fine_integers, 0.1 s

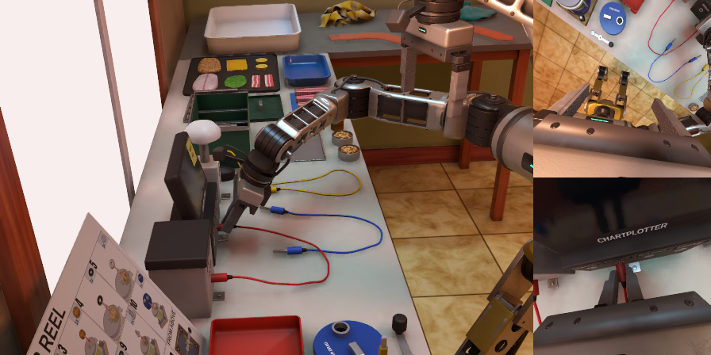R 585 -355 53, 46 -18 -87, -36 -93 0, 15. L 336 -46 398, 0 0 -100, 0 -100 0, 110. Base. Camera 909 698 769, -32 -81 -49, -92 39 -4
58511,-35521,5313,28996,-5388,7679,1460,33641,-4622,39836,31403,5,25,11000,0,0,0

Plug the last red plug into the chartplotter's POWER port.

59946,-36391,5292,28797,-5502,8023,28,33800,-4696,39775,31411,5,-3,11000,0,0,0
